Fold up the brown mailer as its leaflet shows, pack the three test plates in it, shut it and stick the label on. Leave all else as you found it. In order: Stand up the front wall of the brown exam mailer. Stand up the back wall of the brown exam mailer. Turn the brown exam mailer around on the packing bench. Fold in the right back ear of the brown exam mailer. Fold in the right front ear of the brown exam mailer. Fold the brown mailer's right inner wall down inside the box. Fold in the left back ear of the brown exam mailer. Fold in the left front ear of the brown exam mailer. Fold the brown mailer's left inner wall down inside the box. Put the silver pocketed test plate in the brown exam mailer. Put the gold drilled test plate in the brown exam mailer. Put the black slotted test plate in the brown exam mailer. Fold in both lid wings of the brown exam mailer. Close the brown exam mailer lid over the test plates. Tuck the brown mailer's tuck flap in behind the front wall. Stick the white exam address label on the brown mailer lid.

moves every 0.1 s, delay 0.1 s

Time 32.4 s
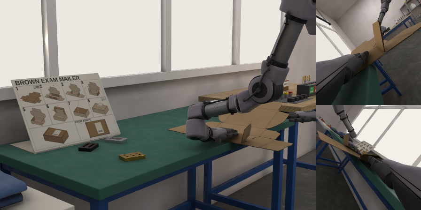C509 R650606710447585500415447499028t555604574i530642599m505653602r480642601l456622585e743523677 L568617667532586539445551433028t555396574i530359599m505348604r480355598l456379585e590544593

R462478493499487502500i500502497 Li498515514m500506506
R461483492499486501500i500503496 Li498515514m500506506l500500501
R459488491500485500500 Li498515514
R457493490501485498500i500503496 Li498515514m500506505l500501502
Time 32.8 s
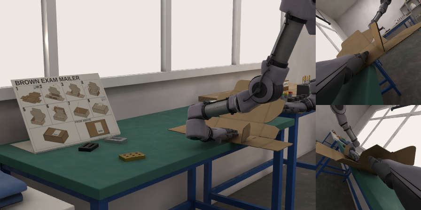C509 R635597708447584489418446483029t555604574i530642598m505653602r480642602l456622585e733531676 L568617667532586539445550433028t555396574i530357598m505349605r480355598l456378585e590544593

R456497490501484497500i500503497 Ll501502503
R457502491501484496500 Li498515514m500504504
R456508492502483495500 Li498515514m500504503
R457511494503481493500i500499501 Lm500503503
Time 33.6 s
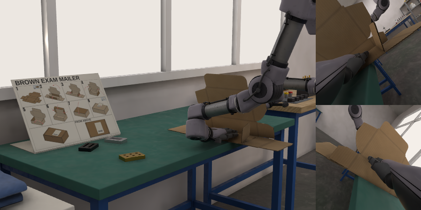C509 R602601703471593476429463440030t555604574i530643596m505655600r480642601l456622585e683547675 L568617667532587539445550433027t555396574i530358598m505350605r480355598l456378585e590544593

R496509498505496493500m500497503r500503496 Lm500501502
R496508498505497493500 Lm500501502
R497507499506497494500m500497504 Lm500500501
R497506499506498494500m500497504 Lm500500501
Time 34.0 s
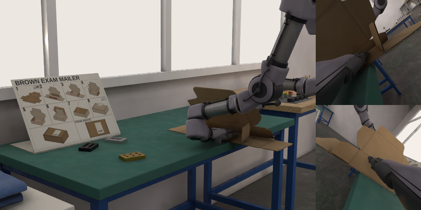C509 R600604704480596481430473433030t555604574i530643597m505655600r480641602l456622585e677547673 L568617666531587539445550433028t555396574i530358598m505348603r480355598l456378585e590544593

R498507498506498494500 Li498514512m500501500
R498507497506498493500m500494507 Li498513512m500504504
R499508497506498492500m500494508 Li498513512m500506506
R499511497507499492500m500493509 Li498511511m500506506
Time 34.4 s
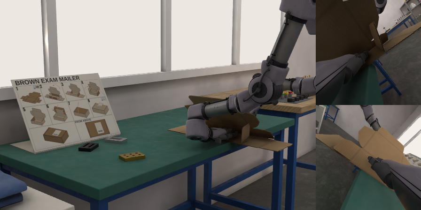C509 R600605705487598487431482430032t555604574i530643597m505659594r480642601l456622585e673547672 L568617667532586539445550433029t555396574i530359599m505346601r480355598l456378586e590544592

R499514496508500491500m500491512 Lm500502502
R499516495508500491500m500488515 L501510493i499511510m500506505
R499516494i500499501r500502497 L500510492i499510509m500502501
R499516493i500499502m500485520 L499509490m500506505l500501501
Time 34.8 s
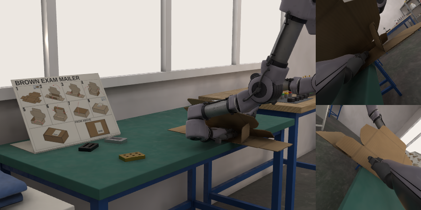C509 R600607706489599492432487428035t555604574i531645595m505664586r480644598l456622585e671547671 L568617667532586540445551434028t555396574i530359600m505347603r480355598l456379586e589544592

R500516493m500484521r500501498 L498508489i499508508m500506504l500500501
R501516494m500481524r500500498 L498508489m500502500
R503517496m500480526r500497502 L500508491496499502500i499508508m500500497l500500501
R504517496m500478528r500497502 L500507491m500500498l501503503
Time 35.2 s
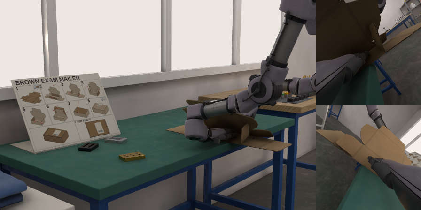C509 R599608705488599491432485428037t555604574i531647593m505664585r480646596l456622585e671547671 L566617665531587539445550433028t555396574i530357597m505350604r480355598l456377585e590544591

R504517496i499496505m500476529r500499499 Li499509509l501504504
R504518496i499495506m500475529r500496502 Lm500500502l500501501
R505519496m500474530r500500498 L500507493
R505519496i499494508m500471532r500499498 Ll500500499
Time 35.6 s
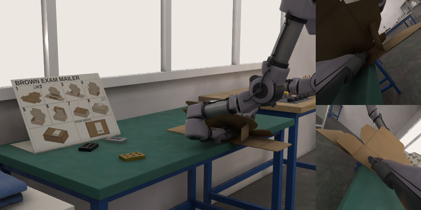C509 R599609705487599490433484428037t555604574i531647592m505664586r480646594l456622585e671546672 L566617665530587539445549432029t555396574i530357597m505348603r480355598l456378586e590544591

R505518496507501489500i499493509m500469534 Ll500501500
Ri499492510m500468534r500499501 Lm500499499l500501499
Ri499491511r500499502 Ll500501499
Ri499490511r500498503 Lm500499499l500501499
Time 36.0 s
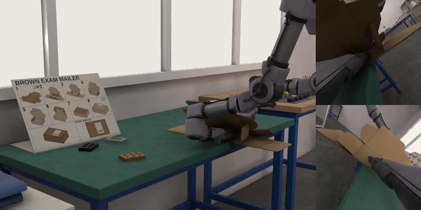C509 R599610706488599490433484428037t555604574i531648591m505665585r480647593l456622585e671546672 L566617665530587539445549432029t555396574i530357597m505347602r480355598l456378586e590544591

Ri499490511m500468534 Ll500501498
Ri499489511r500498503 Ll500500497
R505517495i499488512r500498503 Ll500501499
R505519495m500468533r500498504 L501506493i498511511l500500498
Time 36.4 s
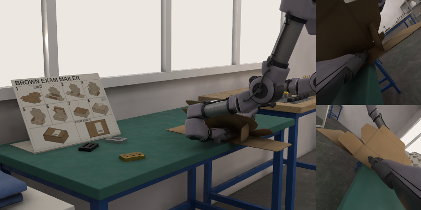C509 R599610706488599490432484428036t555604574i531646593m505664587r480646594l456622585e670546672 L566617665530587538445549432030t555396574i530356596m505346601r480355598l456378583e590544591

R505520495i498486514m500468533 Ll500500499
R505521495r500497504 Lm500501501l500501501
Ri498485515r500497504 Ll500500503
Ll500500502
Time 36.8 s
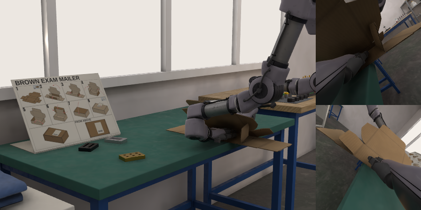C509 R599610706488599490433485428036t555604574i531646593m505664587r480647594l456622585e671546673 L566617665531587538446549432030t555396574i530356596m505346601r480355598l456378583e590544591

Rr501496505 Lm500501501l500501502
Ri498484516r501495506 Li498511511m500501502
Rr501494507 Ll500501502
Ri498484516m500468533r501494507 Li498512512
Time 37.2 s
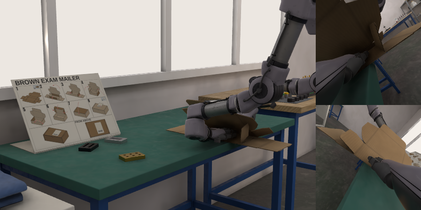C509 R599611707488599490433485428035t555604574i531645594m505663588r480647595l456622585e671546673 L566617665530587538445549432030t555396574i530356596m505346601r480355598l456377584e590544591

Ri498486515r501493507 Lm500501501
Ri498485515r501493507 Lm500500501l500501502
Ri498484516m500468532r501493507
Rm500469531r501494507 Ll500501501
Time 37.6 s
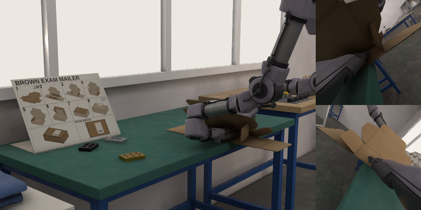C509 R599610707488599490433485428035t555604574i531645595m505663589r480645596l456622585e671546673 L566617665530587538446549432030t555396574i530357597m505345600r480355598l456377585e590544591

Rm500468531r501494507 Lm500502502
Rm500469531 Ll500501501
Ri498484516m500469531 Lm500502502
Ri498484515 Lm500502502
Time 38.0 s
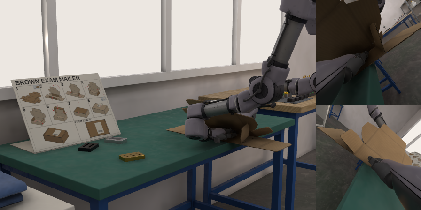C509 R599610707488599491433485428034t555604574i530645595m505662590r480645597l456622585e671546673 L566616665530587539445549432029t555396574i530358598m505346602r480355598l456379587e590544591

Li499509509m500501500
R503520490 Lm500502501l500499499
Ri498483515 Lm500501500
Rr501494507 Li499509508m500502501l500499498
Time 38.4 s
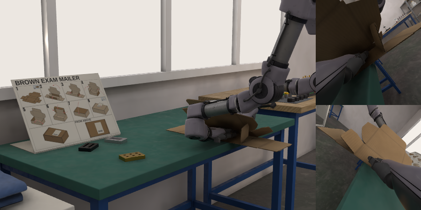C509 R599611707488599491433485427034t555604574i530645595m505662590r480645597l456622585e671546673 L566616665530587539445549432029t555396574i530358598m505346602r480355598l456378586e590544591

Ri498482516 Lm500501499l500500498
R502520490i498481516 Li499508508m500502500l500500498
Rr501494507 Li499508508m500500498
Ri498481517r501494506 Lm500499497l500500497
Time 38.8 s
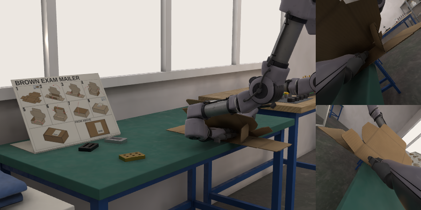C509 R599611707488599491433485427034t555604574i530644596m505662590r480646597l456622585e671546674 L566617665530587538445549432029t555396574i530357597m505347602r480355598l456378584e590544591

R502520489r501495506 Li499509509m500499498l500501499
Ri498481517 Lm500501501
Rr501494507 Li499510510m500501503
Lm500501503
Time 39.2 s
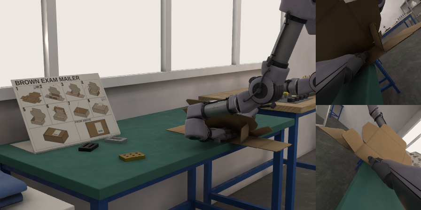C509 R600611707488599491433485427034t555604574i530644596m505662590r480646596l456622585e671546674 L566617665531587538446549432030t555396574i530356596m505346601r480355598l456378583e590544591

R502520489i497480518r501493508 Li498510511m500500501l500500501
Rr501493507 Lm500501501l500500502
Ri497479518
R502520488 Ll500501502
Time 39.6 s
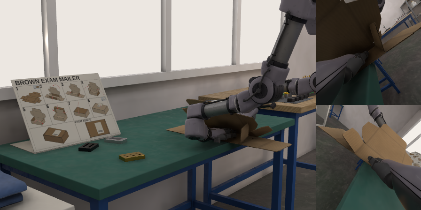C509 R600611708488599491433485427034t555604574i530644596m505662590r480646597l456622585e671546674 L566617665531587538446549432030t555396574i530356596m505346601r480355598l456377584e590544591

R502521488i497479519r501492507 Lm500502502
Rr501492508 Li498511512l500501502
Ri497478519r501492508 Ll500501502
Rr501491508 Li498512512
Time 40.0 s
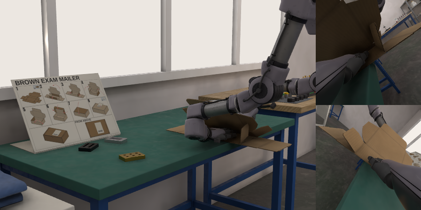C509 R600611708488599491433485427034t555604574i530645595m505662590r480645597l456622585e671546674 L566617665531587538446549432030t555396574i530355595m505347602r480355598l456377585e590544591

Rr501491509
R502521488i497477519r501491509
Ri497478519 Ll500501502
Rr501491509
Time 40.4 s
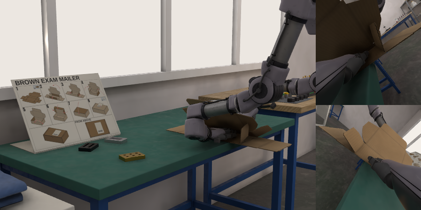C509 R600611708488599491433485427034t555604574i530644596m505662590r480644597l456622585e671546674 L566617665531587538446549432029t555396574i530356596m505347602r480355598l456377585e590544591

Ri497477519 Li498512511l500501501
R502521487
Ri497476519
Ri497476519 Li498512511
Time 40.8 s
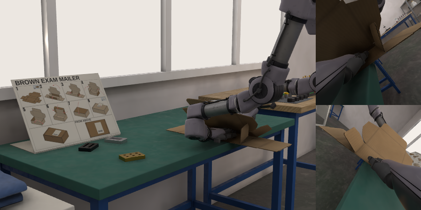C509 R600611708488599491433485427034t555604574i530644596m505661591r480644598l456622585e671546674 L566617665530587538446549432029t555396574i530357597m505347602r480355598l456377585e590544591

Rr501491510 Li498511511l500502502
hold
Ri497476519r501492509
Ri497476519r501492508 Li498512512
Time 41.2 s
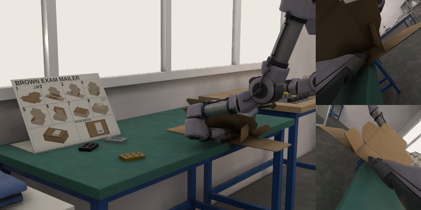C509 R600611708488599491433485427033t555604574i530643596m505661591r480645598l456622585e671546674 L566617665530587538445549432029t555396574i530357597m505347602r480355598l456378585e590544591

R501521487r501493508
Rr501493507
Rr501493507 Li498512512m500499500
Ri497476520
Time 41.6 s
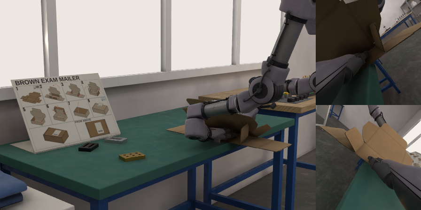C509 R600611708488599491433485427033t555604574i530643596m505661591r480645597l456622585e671546674 L566617665530587538446549432029t555396574i530357597m505347603r480355598l456378585e590544591

Lm500499499
R501521486r501492508 Li498511511
hold
R501522486
Lm500498498
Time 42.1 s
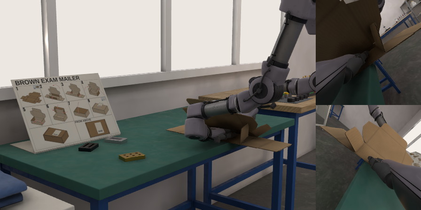C509 R600611708488599491433485427034t555604574i530644596m505661591r480645597l456622585e671546674 L566616665530587538445549432028t555396574i530358598m505348604r480355598l456379586e590544591

Li499509509m500498497
hold
R501522485i497475520 Lm500498497
Li498510510l500501501
hold
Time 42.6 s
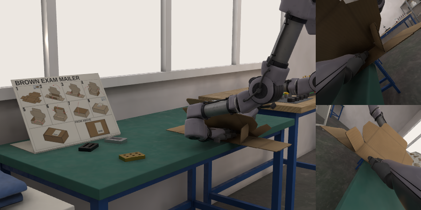C509 R600612708488599491433485427034t555604574i530644596m505661591r480645597l456622585e671546674 L566617665530587538445549432029t555396574i530356597m505347603r480355598l456378585e590544591

R501523485i497474520 Lm500498497
hold
Li498511511
R501523485r501491509 Lm500499499
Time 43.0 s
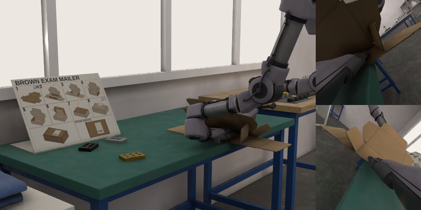C509 R600612708488599491433485427034t555604574i530644596m505662590r480645597l456622585e671546675 L566617665530587538445549432029t555396574i530356596m505347602r480355598l456378585e590544591

Ri497473521
Rm500469530
Rm500470530 Li498512511
R500523484m500469530r501490510
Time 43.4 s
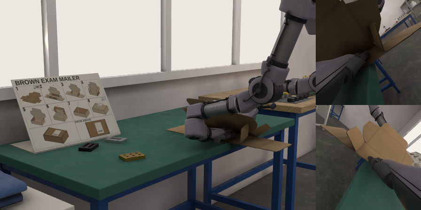C509 R600612709488599491433485427034t555604574i530644595m505662590r480645596l456622585e671546675 L566617665530587538445549432029t555396574i530356596m505348603r480355598l456378585e590544591

Rm500470530 Lm500498498l501502502
R500523484 Li498512512
R500524484 Li498513512l501502503
Rm500470530 Li498512512m500497497
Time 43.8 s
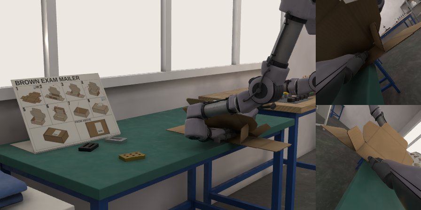C509 R600612709488599491434485427034t555604574i530645595m505662590r480646596l456622585e671546675 L566617665530587538445549432029t555396574i530357597m505348603r480355598l456378585e590544591

Rr502489511
R500523483i497473522r502488512
Li498512512m500497496
Lm500496496
Rr502488513
R499522482r502487513 Li498512512m500496495l501501502
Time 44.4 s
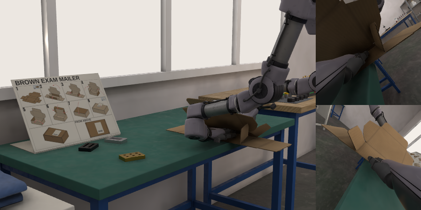C509 R600612709488599491434486427035t555604574i531645594m505662589r480646596l456622585e671546675 L566617665530587538445548432029t555396574i530357597m505347603r480355598l456378585e590544591

R496512480503503492500 Lm500496495
R493499478501504494500r502487513 Ll501502502
R491489477498504498500m500470528 Li498512512l501504504
R492482481495505502500i498483512m500469524r501492507 L502506494i498512512m500497496
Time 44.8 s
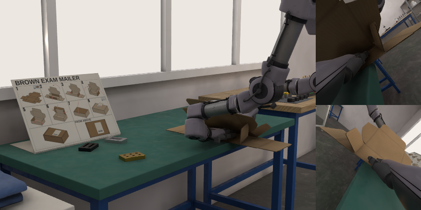C509 R599609706486598487432481429022t555604574i529631609m505651604r481635607l456622585e672547674 L566617665530587538446549432030t555396574i530357597m505346601r480355598l456378585e590545590

R505482488493509506500i500502499m500477516r499507493 L498498492m500497496l501502501
R520483494490513512500i502516489m500491506r499511489 L492488490m500501501
R531484496489517514500i502519485m500515490r499511489 L489481487m500503503
R535487500492518511500i502514487m500524482 L488479487499501501500i499508507m500503504l500499500
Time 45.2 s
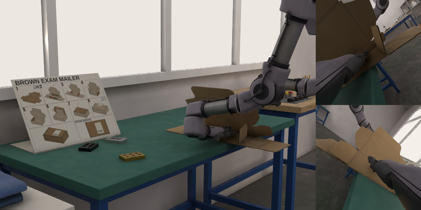C509 R602600701468592476428460444010t555604574i529631608m505627623r480641601l456622585e691547673 L563613662530588537445548431027t555396574i529364604m505344599r480355598l456380587e591545587

R537489510495514507500i501508492m500521483 L485480484i499505504
R537490523498509504500i501504496m500511490 L484482481i499502502l500499499
R533484535501507498500i500502498m500506494 L483484480i499500500l500499499
R527476539503507491500 L483485480i500498499
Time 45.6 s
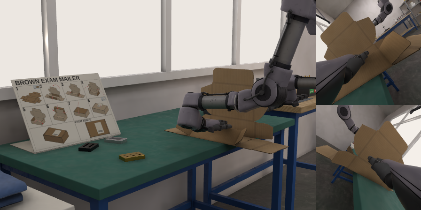C509 R616595708457587478422451460028t555604574i530643598m505651604r480644598l456622585e713541680 L557604655529588536444547431024t555396574i529368608m505346602r480355598l456379586e588545579

R521470539505507487500 L478484480499500500500i500497497
R519467540506507486500 L470481480498500501500i501494494
R518467540506507486500 L463477484497500503500i501494494
R519467541506507485500 L456473486495500505500i501493493
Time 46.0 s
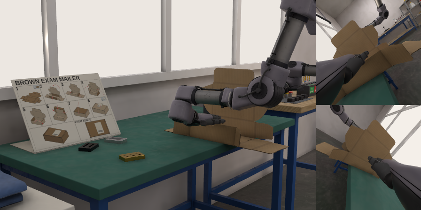C509 R626582725472595488411469466029t555604574i530643597m505654602r480644598l456622585e723532693 L547596646528590534444545430027t555396574i530363603m505346602r480355598l456378585e580543572

R518468540506507485500 L454472489494501505500i501496495
R518469539506507485500 L453471489493500505500
R512479527504505490500 L453471489493500505500
R505492511 L454472488493500505500i500499499
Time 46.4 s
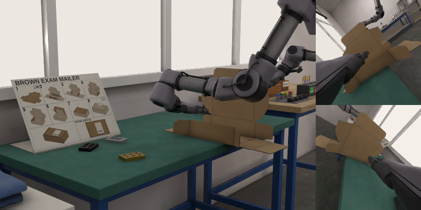C509 R634569742492600498404491474029t555604574i530643597m505654602r480644598l456622585e727522705 L527584641522594526441534427029t555396574i530358597m505346602r480355598l456378585e567536573

L469481491495500504500
R500501499 L486492496
hold
hold
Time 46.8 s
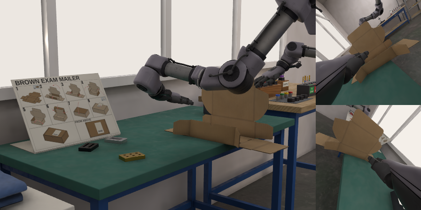C509 R635568743493600498404493474029t555604574i530643597m505654602r480644598l456622585e727521705 L517578638518596521440527425029t555396574i530357597m505346602r480355598l456378585e561532574

L500500500
hold
R500501501
R500502501
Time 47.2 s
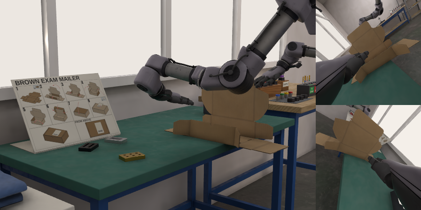C509 R635568743493600498404493474029t555604574i530643597m505654602r480644598l456622585e727522705 L517578638517596521440527425029t555396574i530357597m505346602r480355598l456378585e561532574

hold
hold
hold
B501498500
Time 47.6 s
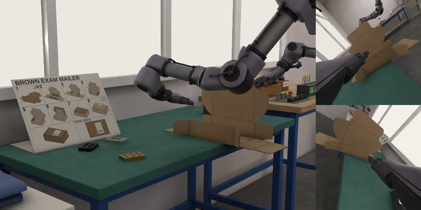C509 R635569743493600498404493474029t555604574i530643597m505654602r480644598l456622585e726522705 L517578638517596521440527425029t555396574i530357597m505346602r480355598l456378585e561532574

B503489500
B505478500
R501499503500500499500 B506475500
B504483500
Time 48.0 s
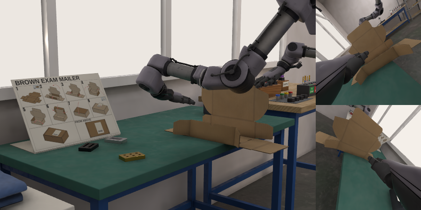C509 R638569750493600498404493474029t555604574i530643597m505654602r480644598l456622585e729522712 L520578645518596521440528425029t555396574i530357597m505346602r480355598l456378585e565532581

hold
hold
hold
hold
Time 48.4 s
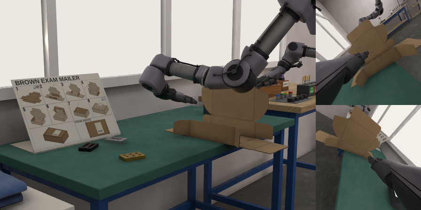C509 R638569750493600498404493474029t555604574i530643597m505654602r480644598l456622585e730522713 L521578646517596521440527425029t555396574i530357597m505346602r480355598l456378585e565532582

hold
hold
hold
hold
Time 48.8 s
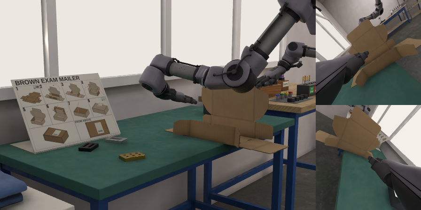C509 R638569751494600498404493474029t555604574i530643597m505654602r480644598l456622585e730522713 L521578646517596521440527425029t555396574i530357597m505346602r480355598l456378585e565532582

Lt501501500i500501501
Lt514511507i499507508m500504504r500501501
Lt523538524i498519518m500514512r501508508l500502502
Lt509567541i497527522m500530519r502516514l501505506
Lt471586543i497526517m500534515r503528519l503512512
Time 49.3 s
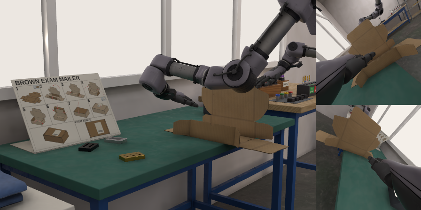C509 R638569751494600498404493474029t555604574i530643597m505654602r480644598l456622585e730522713 L521578646517596521440527425048t577431598i528374614m505363615r481364606l456380588e565532582

Lt440580526m500526510r503528515l504516514
Lt453549508i499510504m500517504r502520509l502511509
Lt472524497m500509502r501510503
Lt490509498l501503502
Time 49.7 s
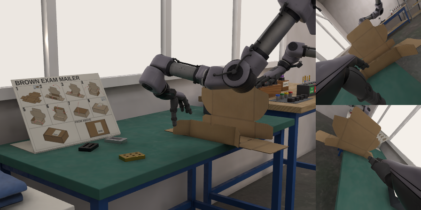C509 R638569751494600498404493474029t555604574i530643597m505654602r480644598l456622585e730522713 L521578646517596521440527425096t520508624i526398625m505392625r484392621l460395601e565532582

Ll501503502
hold
L503500504499500501500t499497501i500498500m500503501r500502500l501503502
L507500511498501502500m500503500
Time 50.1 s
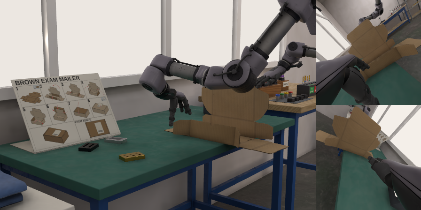C509 R638569751494600498404493474029t555604574i530643597m505654602r480644598l456622585e730522713 L521578646517596521439527425096t515512623i526398626m505394625r484395621l460398603e566533582

L511500517497501503500t500495501i500501500m500503500r500504500
L512500519496501503500t500497501i500501500m500500499l501503501
L512500518496502503500t500487503i500507502m500503501r500505500l501504502
L512500518496502503500t500497500i500503500m500503500l500501501
